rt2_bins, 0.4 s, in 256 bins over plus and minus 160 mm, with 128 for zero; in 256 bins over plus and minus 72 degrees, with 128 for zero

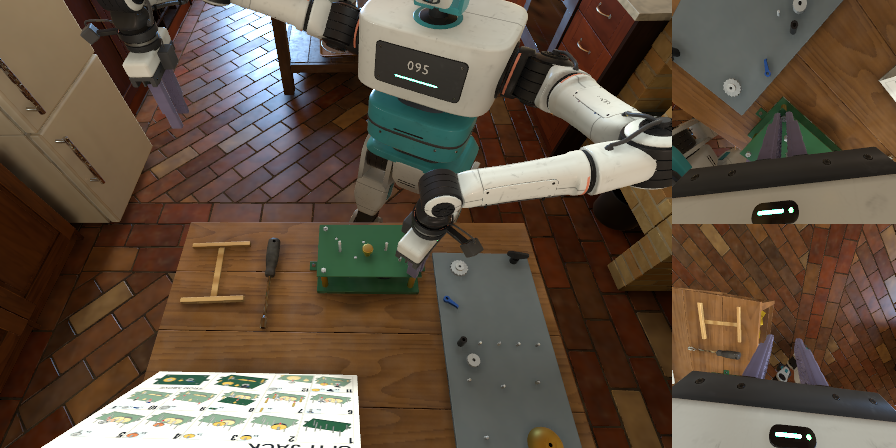R 450 -441 279, 0 0 -100, -88 -48 0, 40. L 457 163 102, 0 0 -100, 98 -19 0, 9. Base. Camera 844 210 812, -47 -30 -83, -49 87 -3

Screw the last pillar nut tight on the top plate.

0 128 128 128 128 128 128 175 128 128 127 128 128 47 255 128 128 128
